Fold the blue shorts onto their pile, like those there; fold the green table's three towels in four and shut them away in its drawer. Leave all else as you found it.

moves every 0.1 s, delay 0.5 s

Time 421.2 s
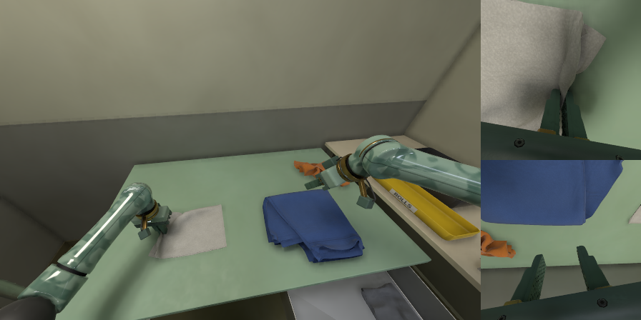C539 R561599344475585547412500452043e630555271 L427653332508600502401508491005e403601261 E492538

L506483501501500503500
L507484500501499504500
L510484501502499504500
L511485502502499504500
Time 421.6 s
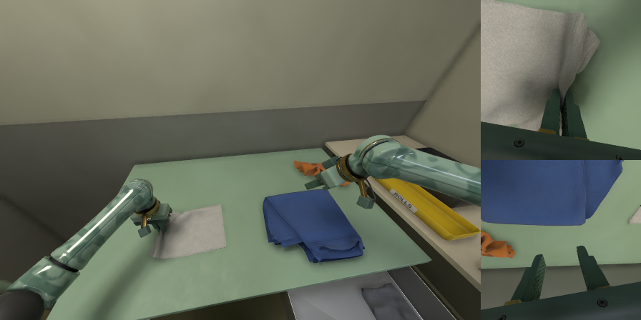C539 R561599344475585547412500452043e630555271 L428648332505600502401505491005e400598263 E492538

L512485502502499504500
L512486501502499504500
L507492500
L502497500
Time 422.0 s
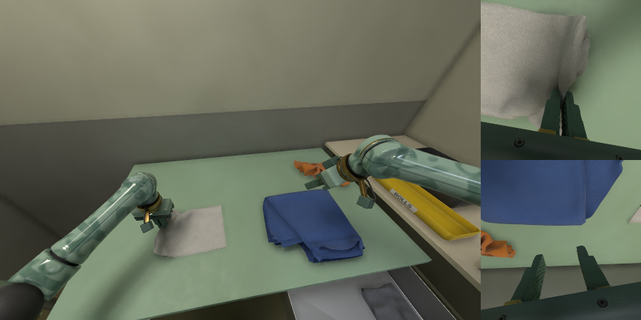C539 R561599344475585547412500452043e630555271 L431641332500600503400500491005e400596265 E492538

hold
hold
hold
hold
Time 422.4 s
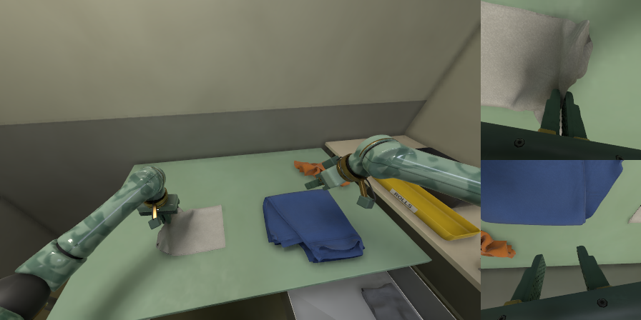C539 R561599344475585547412500452043e630555271 L436635333494600506401495489005e401594269 E492538

hold
hold
L507494501500500501500
L515488502499499503500
L518486503499498504500
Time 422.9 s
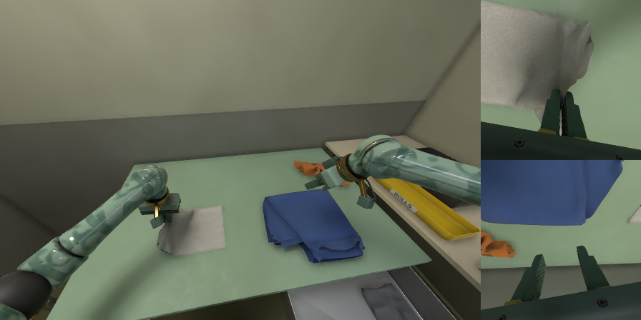C539 R561599344475585547412500452043e630555271 L436634333494600507401494489004e401593269 E492538

L518488502499498504500
L517491502500499504497
L517493502500499504500
L517495502499499504500
L518497502499499503505
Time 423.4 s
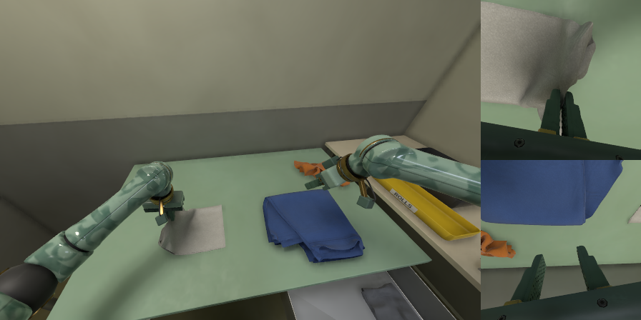C539 R561599344475585547412500452043e630555271 L441631334490599506401491488003e404591274 E492538

L518499502500499503500
L518501502500499504500e514491512
L519504502499499504500
L518506503499499504500
